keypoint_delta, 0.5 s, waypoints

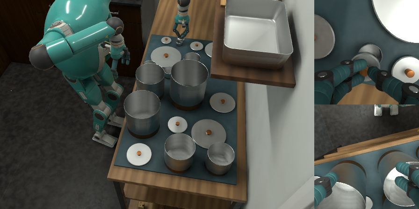R -168 935 934, 0 100 0, 36 0 93, 82, tips 0 -50 146, 12 49 147, -12 49 147. L 148 1135 1429, -2 100 -4, -100 -2 -2, 1, tips 0 10 145, 12 -7 146, -12 -10 147. Base. Camera 2051, 0 79 61, 100 0 0

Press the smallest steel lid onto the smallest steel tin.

R500500500498500496501500504t500499500i500500500m500500500 L495511492503499496493499495t500492496i500504498m500508497 B500500500
